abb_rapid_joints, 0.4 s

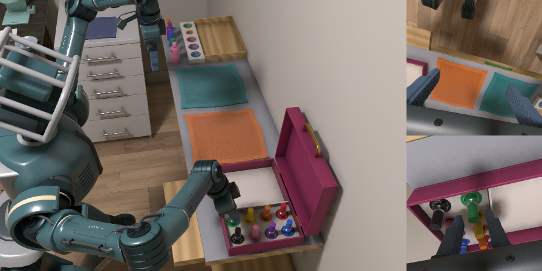R joints 120 37 -121 105 -91 63 -114, 526 -163 873, 38 1 -92, 0 100 0, 34. L joints 155 45 -116 93 -45 112 -131, 353 248 1149, 0 0 -100, -4 100 0, 104. Torso joints 250. Base. Camera 318 -872 1910, 12 70 -70, 99 -17 -1
T_ROB_R: MoveAbsJ [119.8,36.8,-121.0,104.9,-90.8,62.5,-113.5], vmax, fine, tool0;
T_ROB_R: g_MoveTo 34.3;
T_ROB_L: MoveAbsJ [155.5,45.2,-115.5,92.8,-44.6,111.7,-131.3], vmax, fine, tool0;
T_ROB_L: g_MoveTo 104.1;
Set_torso [250.4];
Set_base [0.0,0.0,0.0];

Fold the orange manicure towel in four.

T_ROB_R: MoveAbsJ [123.4,34.6,-117.1,99.7,-82.1,70.0,-113.7], vmax, fine, tool0;
T_ROB_R: g_MoveTo 40.3;
T_ROB_L: MoveAbsJ [152.8,40.8,-119.0,93.2,-44.7,104.5,-121.2], vmax, fine, tool0;
T_ROB_L: g_MoveTo 91.6;
